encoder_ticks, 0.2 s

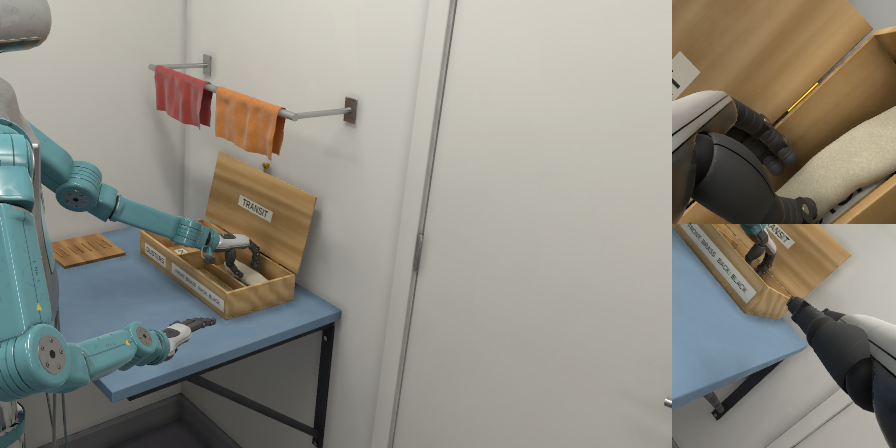R joints -2 45 -44 107 -15 -14 47, 364 -154 850, 34 23 -91, 75 52 41, 30, tips 56 104 74, 27 144 97, 5 154 102. L joints 43 7 -33 33 -42 -20 78, 672 237 847, 42 7 -91, -89 -14 -42, 32, tips 15 -23 124, 21 -70 125, 4 -71 125. Torso joints 425. Base. Camera -52 -1382 1675, 49 80 -36, 87 -49 9
2025,2559,1548,3268,1874,1886,2586,30,56,104,74,27,144,97,5,154,102,2535,2129,1670,2418,1573,1826,2941,32,15,-23,124,21,-70,125,4,-71,125,425,0,0,2048

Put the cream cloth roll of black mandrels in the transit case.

2025,2559,1548,3268,1874,1886,2586,30,56,104,74,27,144,96,5,153,101,2534,2129,1669,2418,1575,1825,2939,39,15,-21,124,21,-74,125,4,-75,125,425,0,0,2048
